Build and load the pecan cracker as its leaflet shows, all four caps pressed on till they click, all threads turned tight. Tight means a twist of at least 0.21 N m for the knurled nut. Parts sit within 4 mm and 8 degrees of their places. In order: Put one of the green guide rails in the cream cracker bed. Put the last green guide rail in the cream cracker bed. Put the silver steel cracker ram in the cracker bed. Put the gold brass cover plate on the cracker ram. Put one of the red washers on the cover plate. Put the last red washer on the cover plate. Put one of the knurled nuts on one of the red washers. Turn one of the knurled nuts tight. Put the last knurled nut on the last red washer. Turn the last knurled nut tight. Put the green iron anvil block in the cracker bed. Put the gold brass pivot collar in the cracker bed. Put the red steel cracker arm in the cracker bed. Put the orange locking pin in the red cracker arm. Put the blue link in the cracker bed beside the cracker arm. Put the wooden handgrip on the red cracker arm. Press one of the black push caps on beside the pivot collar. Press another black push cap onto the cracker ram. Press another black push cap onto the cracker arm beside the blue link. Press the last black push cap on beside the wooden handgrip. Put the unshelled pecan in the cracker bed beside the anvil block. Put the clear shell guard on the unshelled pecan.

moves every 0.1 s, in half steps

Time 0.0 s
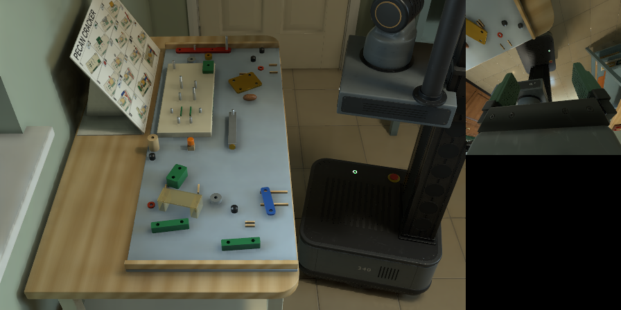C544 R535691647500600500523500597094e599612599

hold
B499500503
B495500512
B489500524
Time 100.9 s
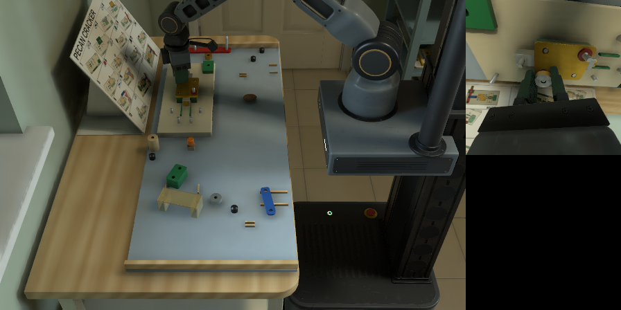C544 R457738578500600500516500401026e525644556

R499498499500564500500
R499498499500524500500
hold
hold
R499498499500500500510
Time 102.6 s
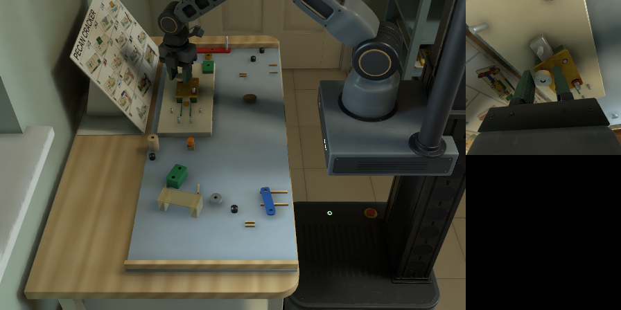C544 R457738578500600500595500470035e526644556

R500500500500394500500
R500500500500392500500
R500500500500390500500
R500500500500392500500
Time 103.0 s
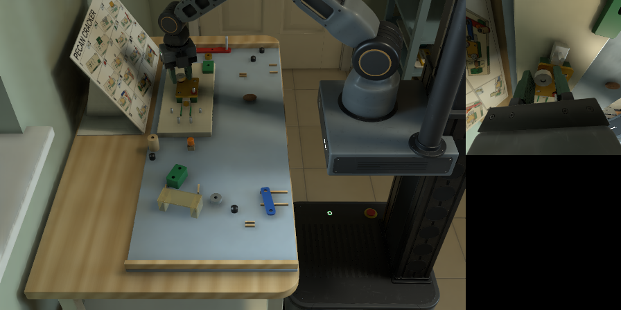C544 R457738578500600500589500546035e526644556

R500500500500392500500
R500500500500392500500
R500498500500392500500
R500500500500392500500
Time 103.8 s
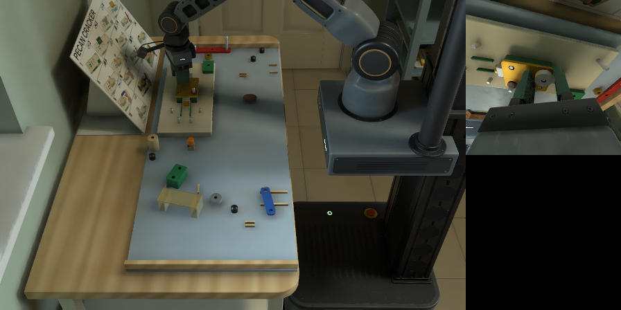C544 R457738578500600500454500589035e526644556

R500500500500436500500
R500502500
R500502500500496500500
hold
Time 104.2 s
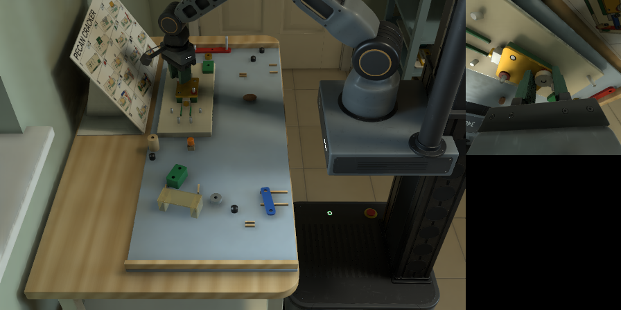C544 R457738578500600500431500573027e525644556

hold
hold
hold
R500500500499546499500
R500500500499590499500
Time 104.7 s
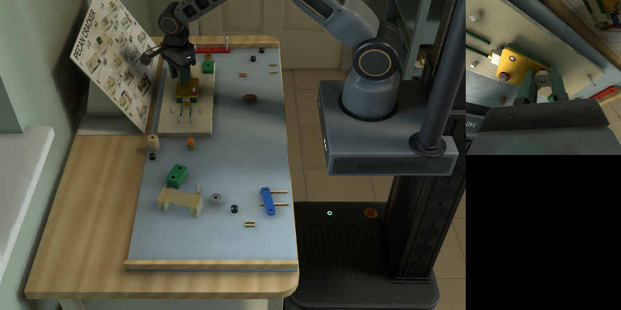C544 R457738578500600500440500580026e525644556

R500500500499612499500
R500500500500612500500
R501500499500612500500
R501500499500612500500
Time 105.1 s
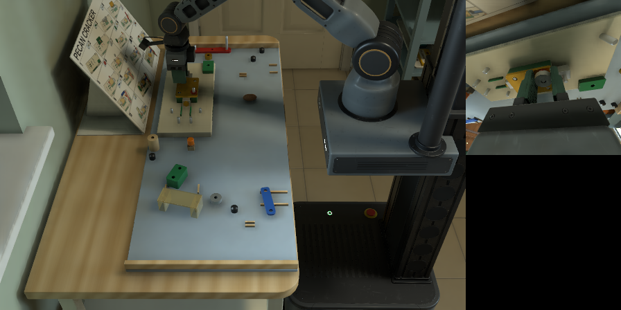C544 R457738578500600500517500599026e525644556

R501500499500612500500
R501500499500612500500
R501498499500610500500
R501498499500610500500
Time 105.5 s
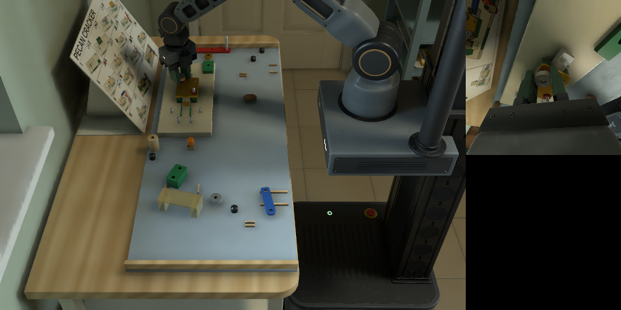C544 R457738578500600500583500556026e525644556

R501498499500612500500
R500498500500612500500
R500498500500612500500
R500498500500612500500
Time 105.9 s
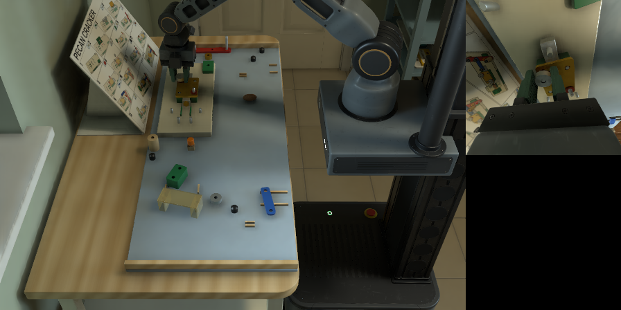C544 R457738578500600500598500479026e525644556

R501498499500612500500
R501498499500606500500
R501498499500568500500
R500498500500526500500
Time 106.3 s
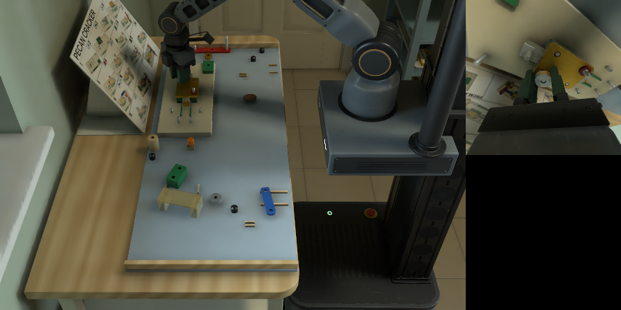C544 R457738578500600500562500422026e525644556

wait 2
R500498500500502500500
R500498500500504500500
R500498500500518500500
R501498499500530500500
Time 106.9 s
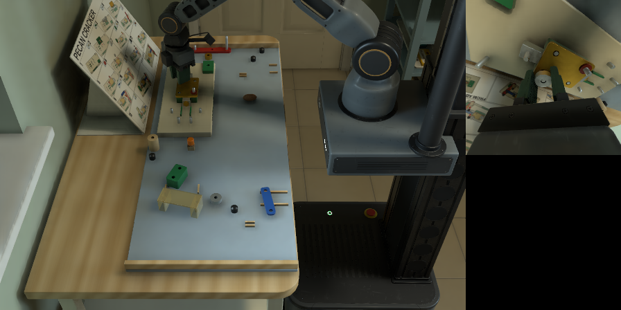C544 R457738578500600500558500418026e525644556

R500498500500524500500
hold
hold
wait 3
R500496500
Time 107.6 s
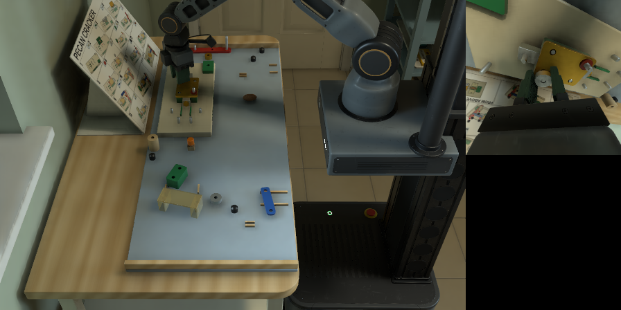C544 R457738578500600500550500413026e525644556

hold
hold
R500496500500518500500
R500496500500530500500
R500496500500526500500
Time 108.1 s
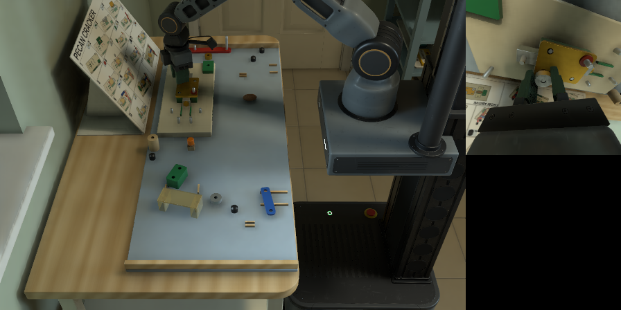C544 R457738578500600500539500408026e525644556

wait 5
R500494500
hold
hold
R500494500500502500510
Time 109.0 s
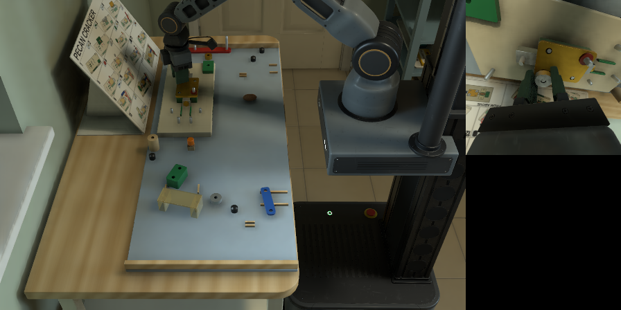C544 R457738578500600500537500407026e525644556

hold
hold
R503500500
hold
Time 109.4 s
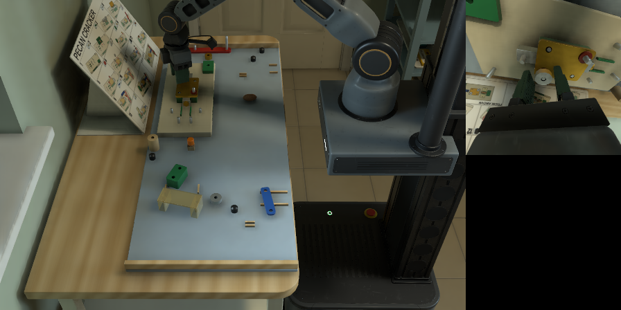C544 R457737578500600500536500407036e526644556

hold
hold
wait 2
R500502500
R500504500
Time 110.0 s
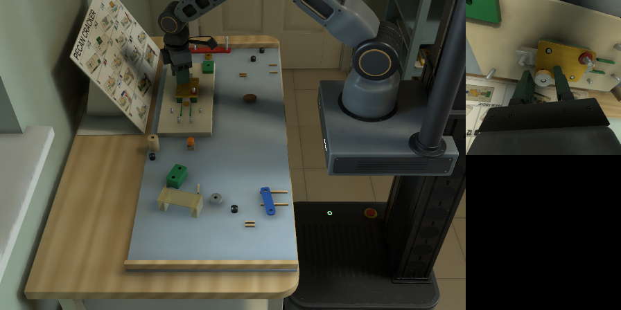C544 R457738578500600500536500407036e526644556

hold
hold
hold
R500478500500500500506
R500454497500498500500
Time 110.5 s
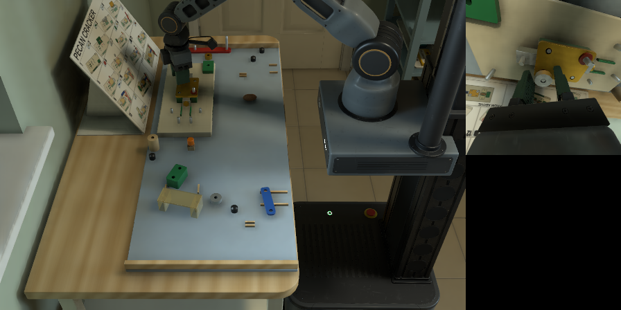C544 R457737578500600500536500407036e526643556

R504432484500490500500
R510428466500478500500
R518446437500458500500
R525474411500438500500
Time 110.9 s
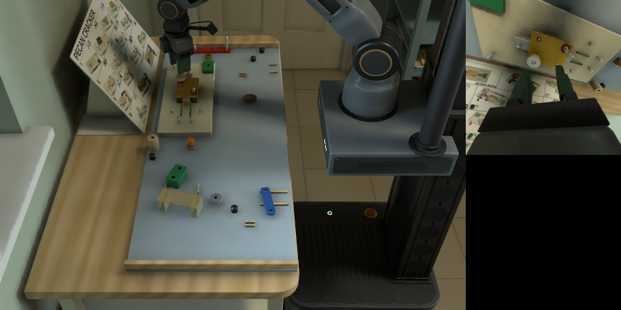C544 R459723571500600500551500414042e532635552

R527498397500428500500
R529508396500428500500
R527510397499428499500
R527510397499428499500
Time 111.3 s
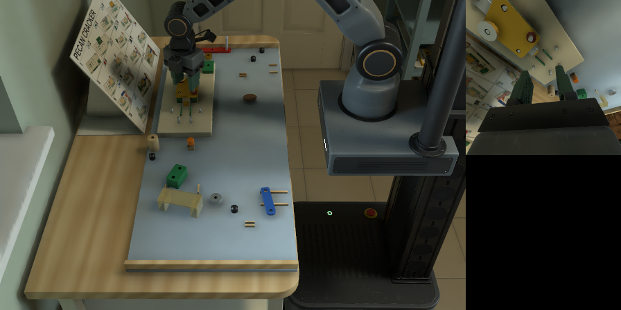C544 R464724549500600500587500452042e536630542

R529512396500428500500
R529512396500428500500
R529510396500428500500
R527510397499428499500
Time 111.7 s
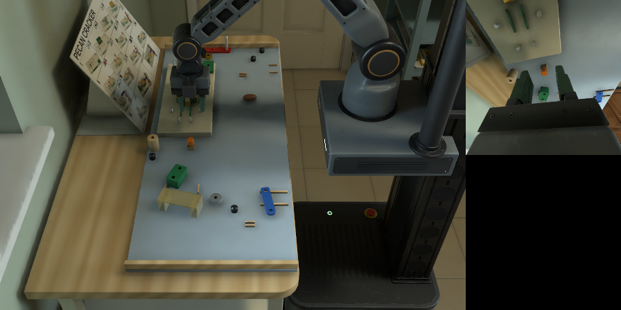C544 R470726527499600501600501503042e539627533

R527510397499428499500
R527510397500428500500
R529512396500428500500
R529512396499428499500
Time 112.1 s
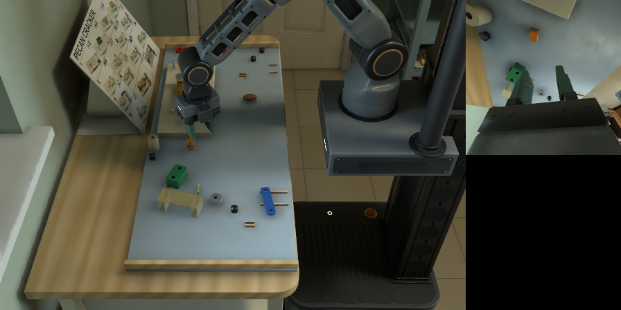C544 R476729505499600501585500553042e541627524

R527512397499428499500
R527512397499430499500
R527516397499428499500
R528522400499430499500
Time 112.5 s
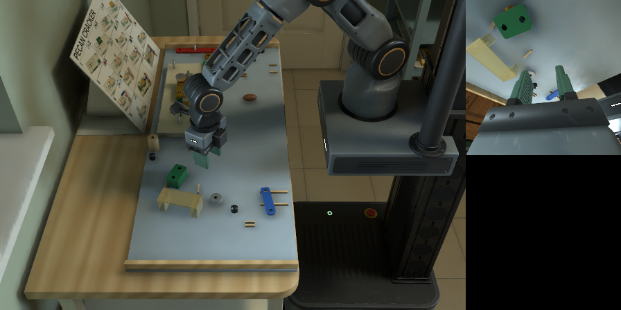C544 R482731483500600501547499588042e541630514

R522540417499442501500
R516554439499458501500
R509556467499478499500
R502544489499492499500
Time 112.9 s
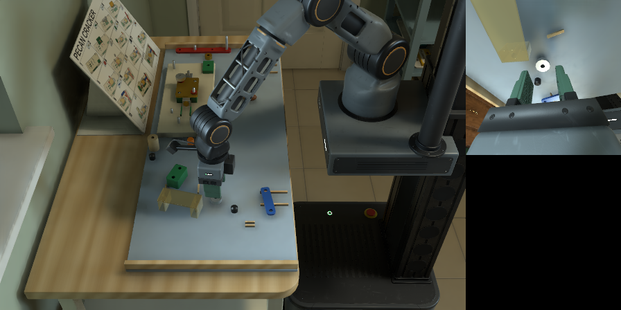C544 R486741469500600500516499599042e539636505

R500524500
hold
hold
R499500501
hold
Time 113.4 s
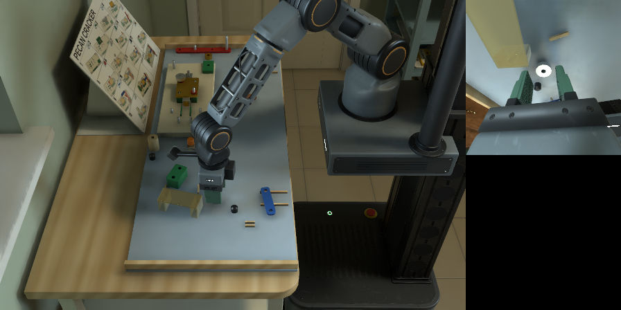C544 R485744469500600500515500599042e538638504

hold
hold
R500506500
R499514501
R499522501
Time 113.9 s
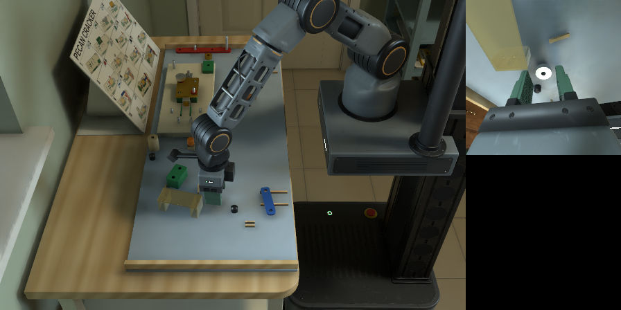C544 R485746470500600500516500599042e537639504

R499524501
R500520500
R500514500
R500508500
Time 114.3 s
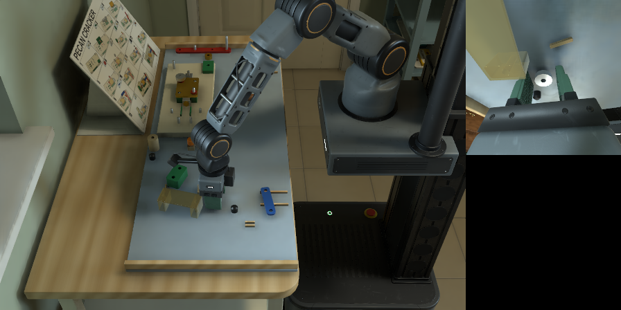C544 R485750470500600500516500599042e535641503

hold
hold
R500500500501500501460
R500500500501500501460
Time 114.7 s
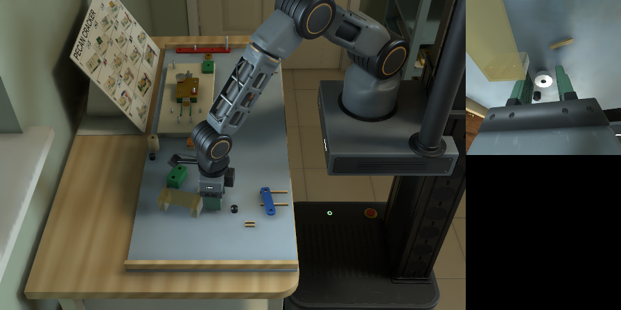C544 R485751470500600500516500599042e535641503

R501500501500500500460
hold
R500498500500500500462
hold
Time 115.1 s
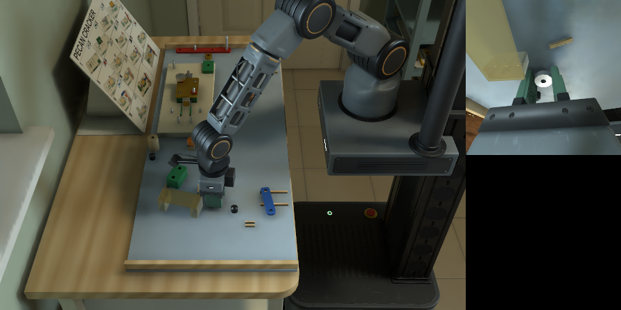C544 R485751470500600500516500599028e535641503

hold
hold
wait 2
R500478506500498500500
R503458517500490500500
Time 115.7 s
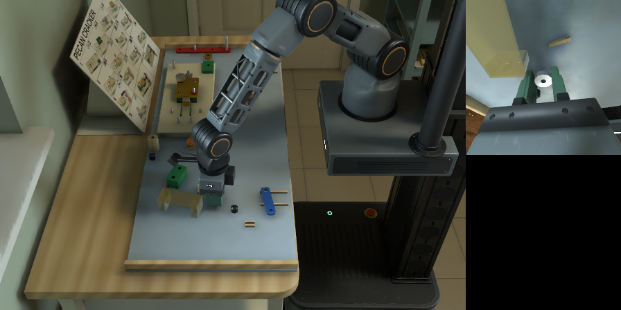C544 R485748470499600500514500599027e536640503

R507452548500472500500
R513460580500454500500
R512470601500442500500
R510478610501434499500
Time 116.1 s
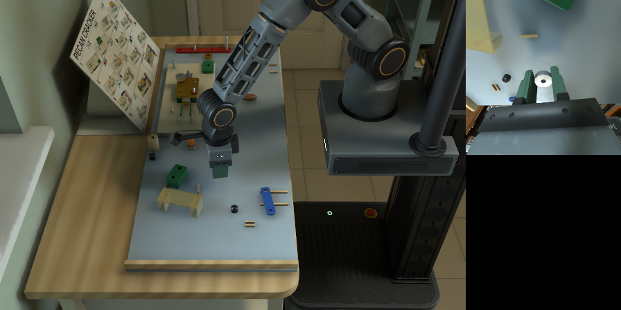C544 R488740487499600500480500598027e541631513

R504484613501432499500
R498484613501432499500
R493484613500430500500
R487484614500428500500
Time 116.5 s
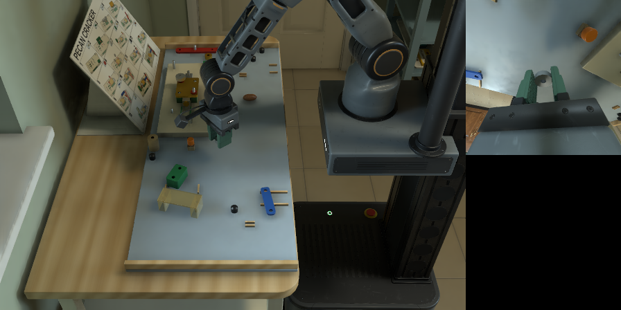C544 R487737511500600499435500576027e543626525

R480484613501430499500
R476484611503430500500
R469484610501430501500
R461484609500430500500
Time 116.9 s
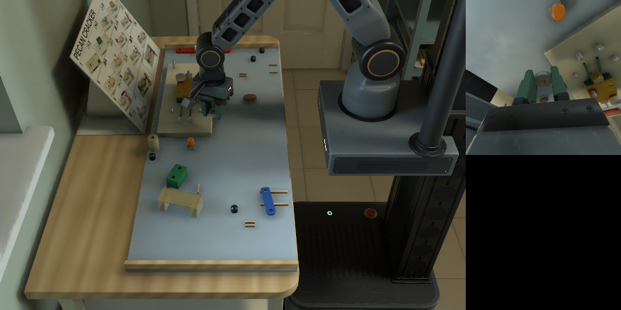C544 R482733534500600500406500534027e543624535

R456486606500430500500
R453488604501430501500
R451490599501434501500
R452494589501442501500
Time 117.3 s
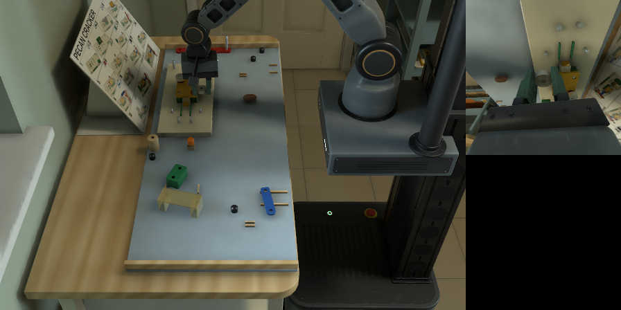C544 R473731555500600500401500486027e539628544

R459502568500454500500
R471510546500468500500
R484510523501484501500
hold
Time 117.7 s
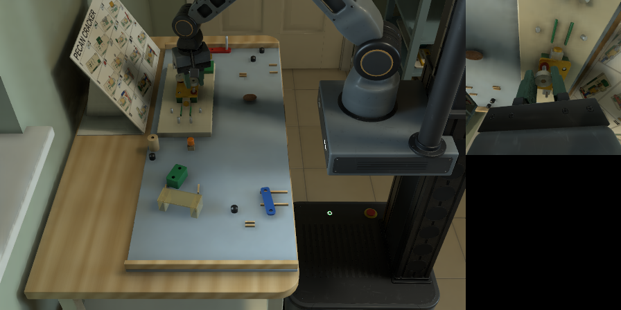C544 R467732564500600500406500467027e534632549

hold
R500498500
hold
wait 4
R499506499
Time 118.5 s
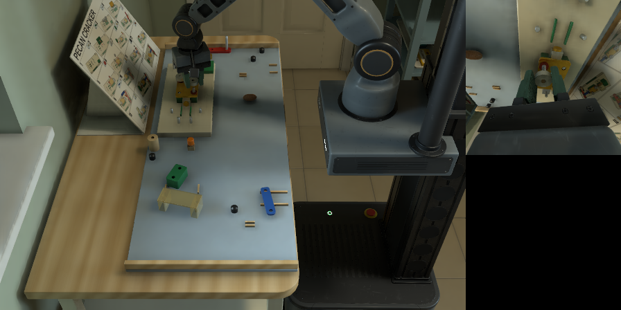C544 R467732564499600500405499467027e534632549

R499510499
R499514499
R500514500
R500514500
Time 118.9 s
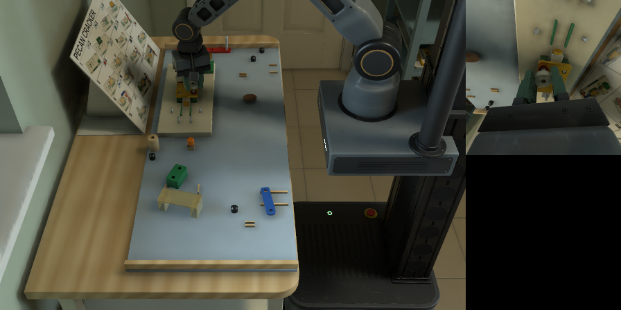C544 R467735564500600500405500467027e533634549

R500512500
R500510500
R500510500
hold
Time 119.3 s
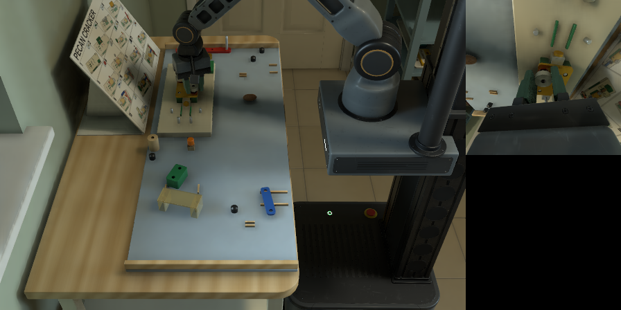C544 R467737564499600500405499467027e532635549

hold
R500502500499542499500
R500502500499584499500
R500502500500604500500
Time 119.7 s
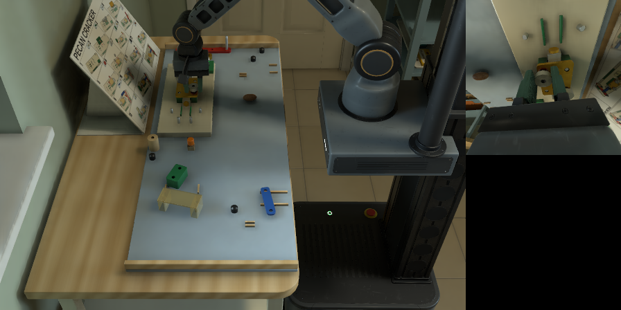C544 R467737564500600500400500505027e532635549

R500502500500606500500
R500502500499606499500
R500502500499606499500
R500502500500606497500
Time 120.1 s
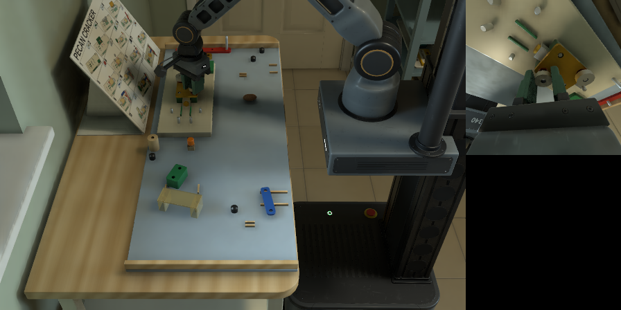C544 R467737564499600500432500573027e532635549

R500502500500606497500
R500502500499606499500
R501502499500606500500
R501502499500606500500
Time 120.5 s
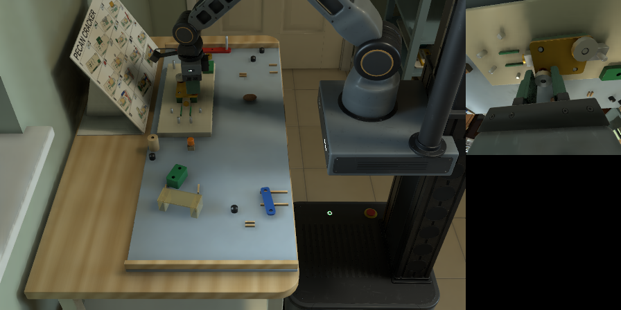C544 R467737564500600500502500600027e532635549

R501502499499606499500
R501502499499604499500
R501502499499606499500
R501502499500606500500
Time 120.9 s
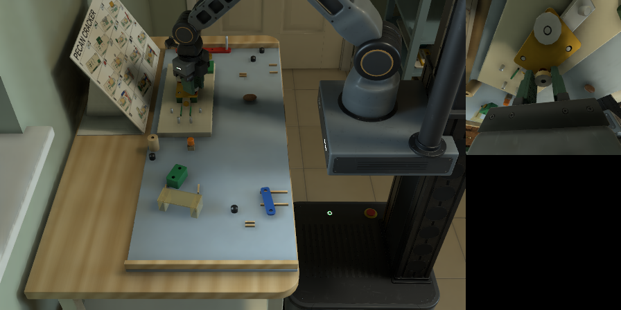C544 R467737564500600500571500571027e532635549

R501502499500606500500
R501502499499604499500
R501502499499606499500
R501502499500606500500
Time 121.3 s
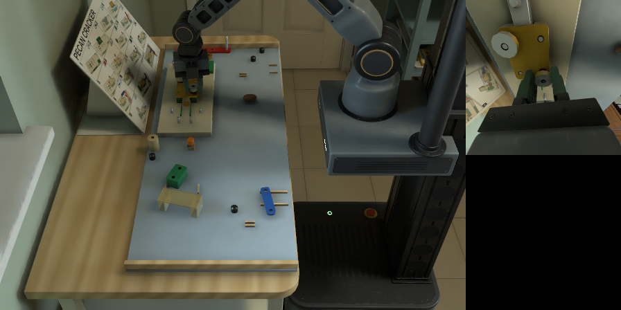C544 R467737564500600500600500502027e532635549

R501502499500606500500
R501502499500606500500
R501502499499606499500
R500502500499604499500
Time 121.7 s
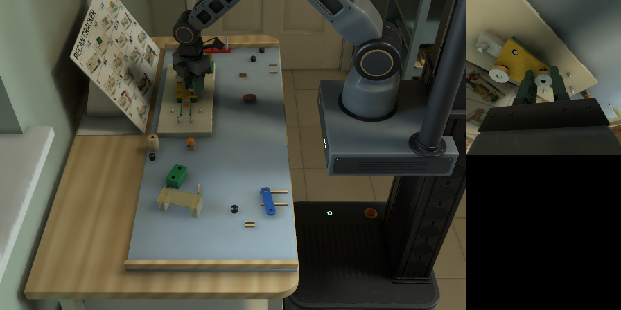C544 R467737564500600500573500432027e532635549

R500502500500604500500
R499500499500606500500
R499500499499598499500
R499500499499564499500
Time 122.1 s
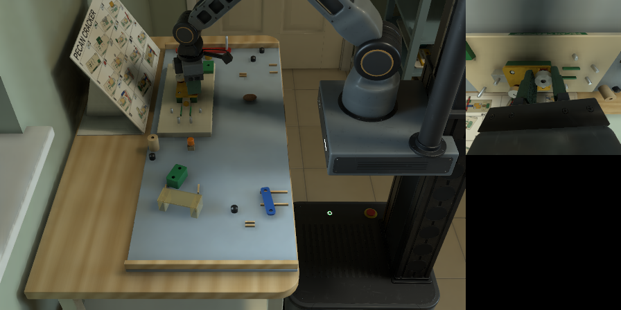C544 R467737564500600500511500401027e532635549

hold
R500500500500504500500
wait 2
R500500500500500500510
R500500500500500500508
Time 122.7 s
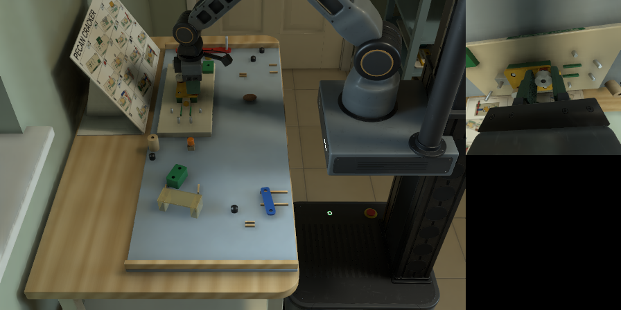C544 R467737564500600500506500400027e532635549

hold
hold
hold
hold
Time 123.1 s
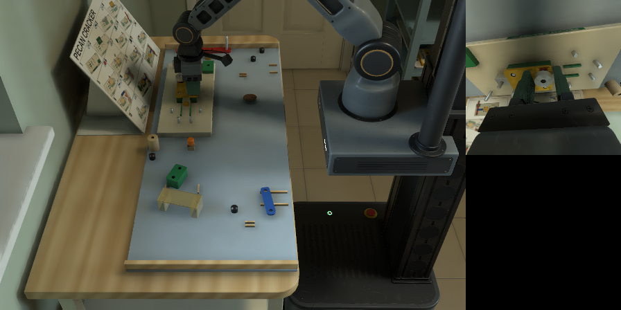C544 R467737564500600500506500400035e532635549

R500500500500492500500
R500500500500456500500
R500500500500418500500
R500500500500398500500
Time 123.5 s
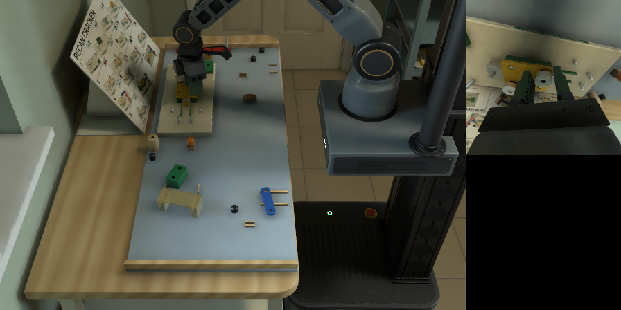C544 R467737564500600500544500410035e532635549

R500500500500392500500
R500500500500392500500
R500500500500392500500
R500500500499392501500
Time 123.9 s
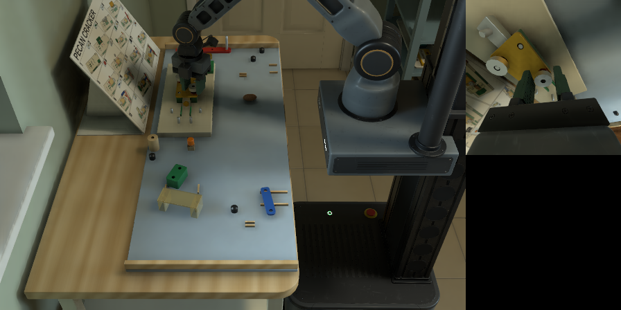C544 R467737564500600500595500468035e532635549

R500500500499392501500
R500500500500392500500
R500500500500390500500
R500500500500390500500
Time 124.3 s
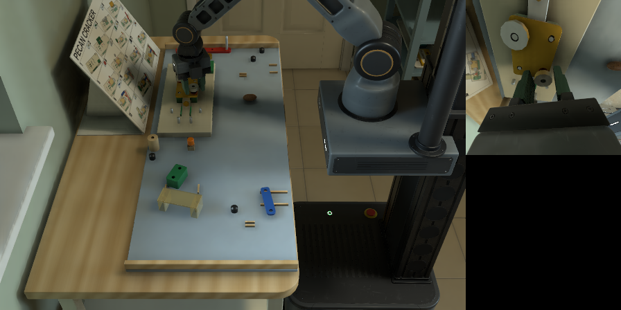C544 R467737564500600499589501545035e532635549

R500500500500392500500
R500500500500392500500
R500500500500392500500
R500500500500392500500
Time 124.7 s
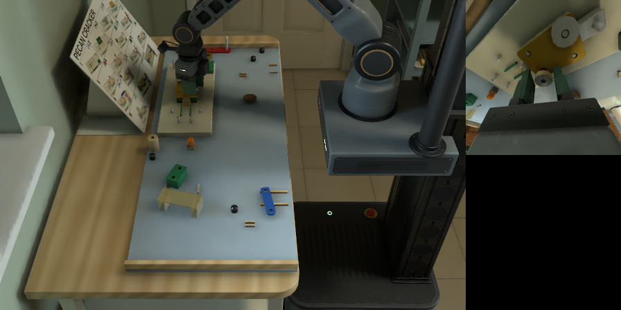C544 R467737564500600500531500595035e532635549

R500500500500392500500
R500500500500392500500
R500500500499392501500
R500500500499392501500
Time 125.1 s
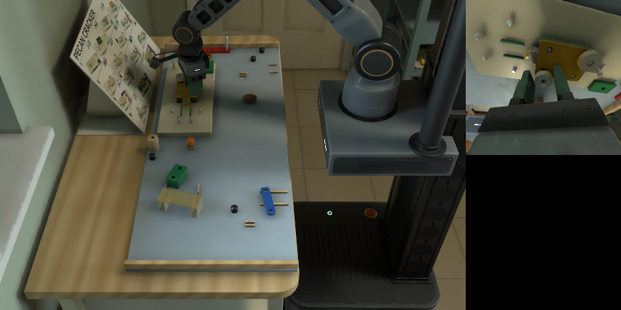C544 R467737564500600499455501589035e532635549

R500500500500392500500
R500500500501392501500
R500500500500392500500
R500500500500392500500
